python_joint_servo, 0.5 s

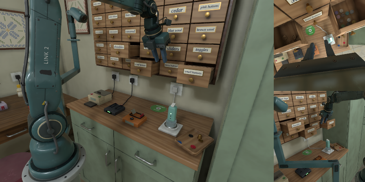R joints -24 5 96 -6 49 -3, 432 217 364, 43 26 -86, 54 -84 1, 34. Camera 158 -393 443, 24 91 -34, 97 -25 2
arm.servo_j([-0.424, 0.089, 1.670, -0.101, 0.858, -0.056])
arm.gripper.move(0.034)

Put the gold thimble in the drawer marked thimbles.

arm.servo_j([-0.207, 0.134, 1.919, -0.146, 0.541, -0.134])
